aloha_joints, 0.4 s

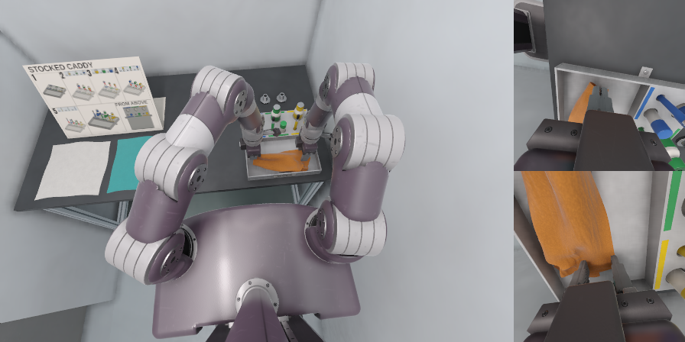R joints 9 48 42 76 0 16 -98, 432 -247 20, -2 0 -100, 100 0 -2, 42. L joints -32 57 16 86 0 21 121, 423 -34 58, 0 0 -100, 100 0 0, 3. Torso joints 801. Base. Head -6 66. Camera 2 -7 854, 40 -4 -91, -10 -100 0
[-0.551, 0.998, 0.284, 1.494, 0.001, 0.368, 2.117, 0.03, 0.152, 0.836, 0.731, 1.319, -0.008, 0.271, -1.714, 0.45, 0.801, 0.000, 0.000, 0.000, -0.099, 1.151]

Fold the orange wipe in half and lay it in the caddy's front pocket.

[-0.551, 0.998, 0.284, 1.493, 0.001, 0.369, 2.117, 0.05, 0.153, 0.829, 0.743, 1.330, -0.007, 0.249, -1.715, 0.34, 0.801, 0.000, 0.000, 0.000, -0.099, 1.151]
